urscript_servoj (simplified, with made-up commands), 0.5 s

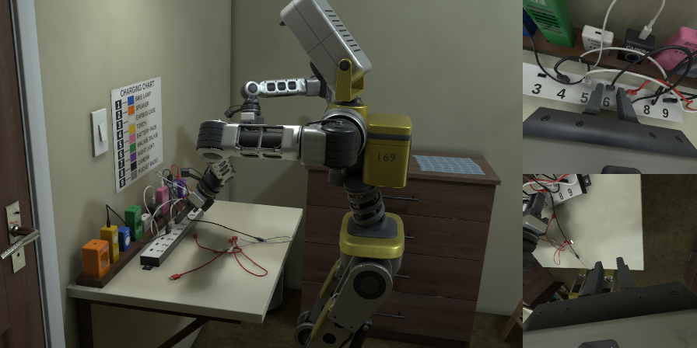R joints 122 75 -122 106 118 -83 26, 377 -313 212, -10 34 -93, 0 -94 -35, 25. L joints 90 0 -123 84 47 -61 109, 531 -35 52, 65 0 -76, 1 -100 1, 25. Torso joints 426. Base. Camera -22 1434 672, 19 -94 -29, -98 -21 3
right: servoj([2.1278, 1.3061, -2.1290, 1.8501, 2.0599, -1.4416, 0.4500])
right: rq_move(198)
left: servoj([1.5629, -0.0056, -2.1450, 1.4607, 0.8122, -1.0732, 1.8959])
left: rq_move(198)
set_torso([0.426])
set_base([0.000, 0.000, 0.0000])

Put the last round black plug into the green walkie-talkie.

right: servoj([2.1360, 1.3058, -2.1244, 1.8486, 2.0650, -1.4529, 0.4533])
left: servoj([1.6479, 0.0302, -2.1029, 1.6497, 0.8399, -1.1834, 1.9550])
set_torso([0.421])
set_base([0.000, 0.000, -0.0004])
